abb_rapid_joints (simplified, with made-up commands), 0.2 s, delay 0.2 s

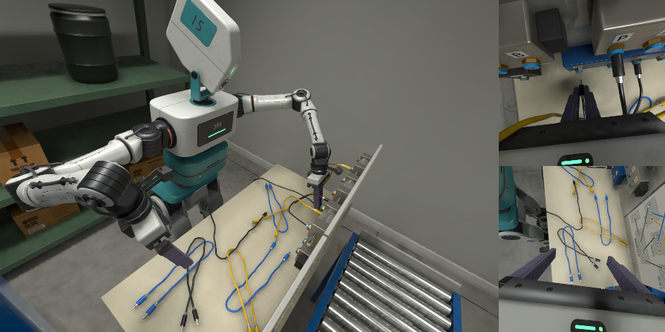R joints 79 87 -50 101 116 -104 -50, 374 -401 249, 12 38 -92, 95 -30 0, 128. L joints 109 35 -122 90 92 -58 52, 584 206 67, 30 -1 -95, -4 -100 0, 12. Torso joints 370. Base. Camera 672 -615 764, -40 70 -59, 81 58 14
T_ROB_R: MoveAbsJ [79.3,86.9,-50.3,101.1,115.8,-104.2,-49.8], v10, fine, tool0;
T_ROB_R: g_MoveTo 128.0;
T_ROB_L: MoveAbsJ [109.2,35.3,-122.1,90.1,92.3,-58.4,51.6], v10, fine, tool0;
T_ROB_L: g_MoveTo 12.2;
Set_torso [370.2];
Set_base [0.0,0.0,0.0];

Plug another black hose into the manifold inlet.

T_ROB_R: MoveAbsJ [79.3,86.8,-50.3,101.0,115.9,-104.2,-49.8], v10, fine, tool0;
T_ROB_L: MoveAbsJ [109.0,35.1,-122.0,89.7,92.3,-58.3,51.5], v10, fine, tool0;
T_ROB_L: g_MoveTo 0.0;
Set_base [0.2,0.0,0.0];
